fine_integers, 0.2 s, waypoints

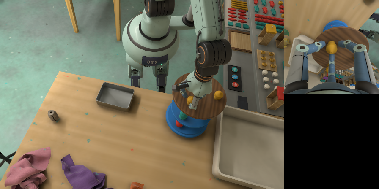R 460 53 284, 1 2 -100, -95 32 0, 39, tips 0 -28 146, 24 13 146, -24 13 146. Base. Camera 828 -226 962, -51 12 -85, 13 99 6
45973,5295,28358,-18215,25335,148,3896,0,-2781,14630,2396,1341,14602,-2358,1350,14625,0,0,0

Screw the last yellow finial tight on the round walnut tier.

45976,5278,28354,-18191,25353,149,3156,0,-2381,14630,2096,1141,14602,-1958,1150,14625,0,0,-1
